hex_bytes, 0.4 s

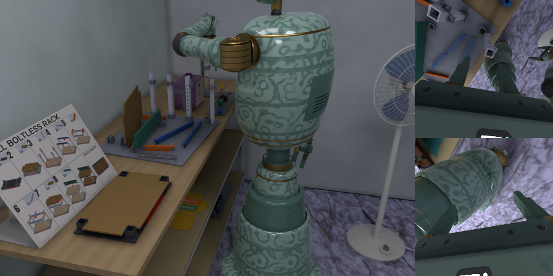R 446 967 1733, -32 87 -38, 56 49 66, 110. L 1 470 1792, 0 100 -1, 100 0 2, 51. Base. Camera 1566, -1 42 91, 100 2 0

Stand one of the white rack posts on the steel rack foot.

80080080080080080000080080080080080080088384A9446FD
